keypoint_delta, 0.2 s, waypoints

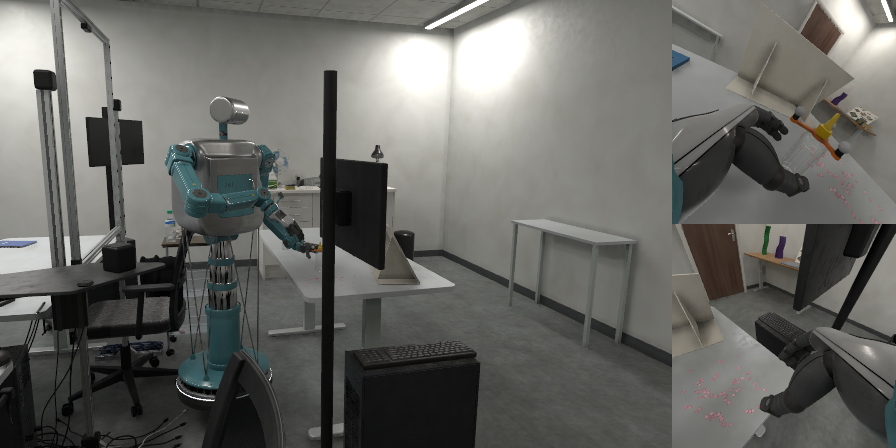R -168 396 1993, 38 84 40, 60 10 -79, 62, tips 15 8 125, 24 85 126, 7 85 125. L -84 560 2309, 24 29 -93, -97 -1 -25, 70, tips 15 -4 124, 23 -89 125, 6 -89 125. Base. Camera 626, 0 17 99, 100 -1 0

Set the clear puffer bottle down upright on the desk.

R500500500497500503503501496t500500500i500500500m500501500 L492488528496500500505500502t500500500i500500500m500500500 B500500500
